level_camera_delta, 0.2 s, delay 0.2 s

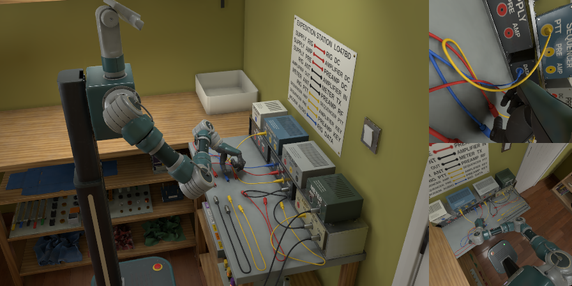R 69 1008 1457, 15 85 -51, 96 0 29, 11, tips 18 28 107, 17 66 108, 7 43 74, -9 40 66, -21 39 60. Base. Camera 1031, -1 51 86, 100 1 0

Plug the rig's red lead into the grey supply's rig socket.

R504509499511504507499t500500500i500500500m500500500r500500500l499500499 B500500500
